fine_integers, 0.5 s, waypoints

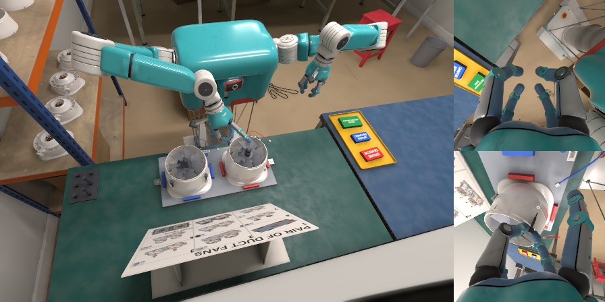R 418 -88 133, 33 33 -88, -69 73 1, 7, tips 0 -10 123, 76 0 122, 0 10 123, -82 0 119. L 302 265 180, 1 -1 -100, -6 -100 1, 31, tips 0 22 123, 22 0 123, 0 -22 123, -22 0 123. Base. Camera 846 -262 764, -50 20 -84, 28 96 6
41821,-8801,13254,-9899,24917,2573,653,0,-981,12286,7611,0,12181,0,1012,12305,-8248,0,11909,30250,26547,18023,31301,-997,113,3067,0,2242,12300,2204,0,12311,0,-2164,12286,-2209,0,12331,0,0,0

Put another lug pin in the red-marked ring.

41756,-10033,13222,-9847,24854,2718,0,0,17,11757,7686,0,12112,0,-405,11501,-8327,0,11857,30261,26543,18012,31300,-993,105,3076,0,2228,12272,2238,0,12322,0,-2198,12298,-2183,0,12314,4,0,-3
